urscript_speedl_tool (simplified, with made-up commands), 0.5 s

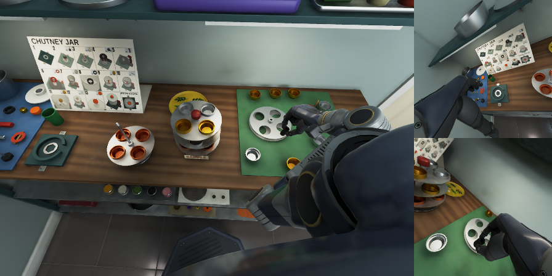R 272 508 364, -17 98 10, -29 -14 95, 5, tips 15 33 125, 16 60 126, 7 45 65, -10 43 57, -21 41 52. L -511 262 208, 0 100 0, 38 0 -92, 96, tips 15 12 123, 21 -106 124, 4 -106 125, -13 -107 122, -28 -104 102. Base. Head -22 57. Camera 656, 0 84 54, 100 0 0

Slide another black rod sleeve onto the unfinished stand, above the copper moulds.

right: speedl(in_tool([0.203, 0.119, -0.048, -0.07, 0.11, -0.52]), a=5)
right: rq_move(255)
right: set_thumb([0.000, 0.000, 0.000])
right: set_index([0.000, 0.000, 0.000])
right: set_middle([0.000, 0.000, 0.000])
right: set_ring([0.000, 0.000, 0.000])
right: set_little([0.000, 0.000, 0.000])
left: speedl(in_tool([0.000, 0.000, 0.000, 0.00, 0.00, 0.00]), a=5)
left: rq_move(0)
left: set_thumb([0.000, 0.000, 0.000])
left: set_index([0.000, 0.000, 0.000])
left: set_middle([0.000, 0.000, 0.000])
left: set_ring([0.000, 0.000, 0.000])
left: set_little([0.000, 0.000, 0.000])
set_base([0.000, 0.000, 0.000])
set_head([0.00, 0.00])
